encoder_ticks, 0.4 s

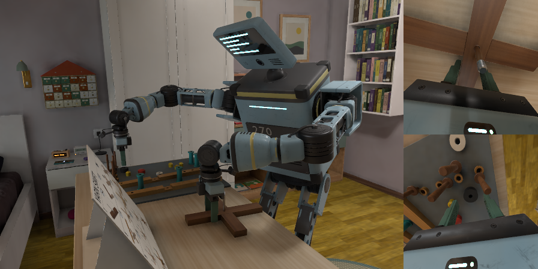R joints 133 71 -125 77 -81 76 34, 482 -577 62, -2 -1 -100, -52 -86 2, 58. L joints 104 13 -91 76 -99 84 -145, 547 33 16, 1 0 -100, 49 87 0, 45. Torso joints 426. Base. Camera 1213 634 482, -71 -67 -22, -68 73 -3
3566,2860,627,2926,1131,2912,2434,58,3236,2192,1009,2913,918,2999,398,45,426,0,0,2048

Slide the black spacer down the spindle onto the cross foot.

3557,2858,627,2923,1132,2902,2433,58,3243,2192,1013,2916,926,3011,399,52,426,0,0,2048
